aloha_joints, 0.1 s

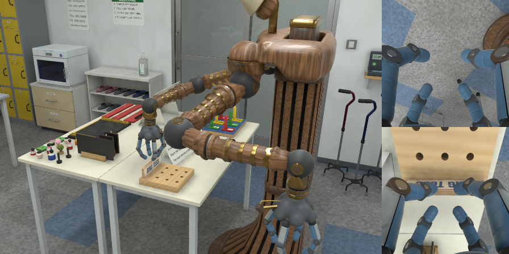R joints 6 68 -90 87 68 -89 36, 596 163 887, 0 0 -100, 70 72 0, 47, tips 0 -33 179, 33 0 179, 0 34 179, -34 0 179. L joints 71 80 92 106 -79 -91 -10, -225 738 996, 0 0 -100, 97 -23 0, 80, tips 0 49 179, 49 0 179, 0 -50 179, -50 0 179. Torso joints 385. Base. Camera -312 1719 1755, 37 -85 -37, -92 -40 1
[1.242, 1.393, 1.608, 1.844, -1.384, -1.582, -0.175, 0.41, 0.000, 0.049, 0.179, 0.049, 0.000, 0.179, 0.000, -0.050, 0.179, -0.050, 0.000, 0.179, 0.105, 1.185, -1.571, 1.527, 1.186, -1.551, 0.625, 0.24, 0.000, -0.033, 0.179, 0.033, 0.000, 0.179, 0.000, 0.034, 0.179, -0.034, 0.000, 0.179, 0.385, 0.000, 0.000, 0.000]

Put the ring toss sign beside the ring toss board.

[1.242, 1.393, 1.607, 1.845, -1.384, -1.582, -0.175, 0.41, 0.000, 0.049, 0.180, 0.049, 0.000, 0.179, 0.000, -0.049, 0.179, -0.049, 0.000, 0.179, 0.101, 1.160, -1.592, 1.502, 1.161, -1.520, 0.615, 0.19, 0.000, -0.028, 0.179, 0.028, 0.000, 0.179, 0.000, 0.029, 0.179, -0.028, 0.000, 0.179, 0.385, 0.000, 0.000, 0.000]
